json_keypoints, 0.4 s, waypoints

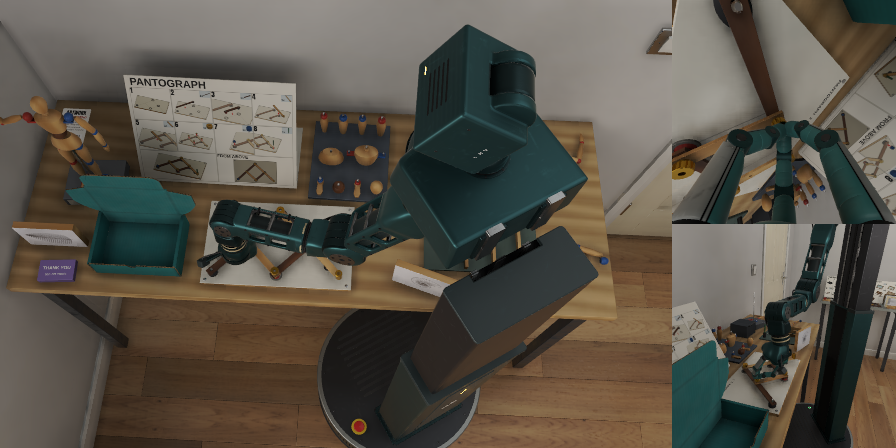R 403 269 864, 44 -25 -86, 75 -43 51, 0, tips 0 -4 151, 7 4 154, -7 4 154. Base. Camera -245 355 2328, 36 -19 -92, -48 -88 0
{"arm": {"points": [350.5, 299.0, 967.0, 395.9, 273.2, 858.5, 410.8, 264.6, 868.7], "thumb": [0.0, -4.5, 151.1], "index": [7.3, 4.2, 153.6], "middle": [-6.9, 4.0, 153.8]}, "base": [0.0, 0.0, 0.000]}

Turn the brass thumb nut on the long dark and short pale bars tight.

{"arm": {"points": [399.1, 327.6, 961.0, 404.4, 277.9, 851.4, 405.9, 260.5, 861.2], "thumb": [0.0, 1.4, 149.0], "index": [-5.7, -2.8, 145.6], "middle": [6.0, -3.9, 145.8]}}
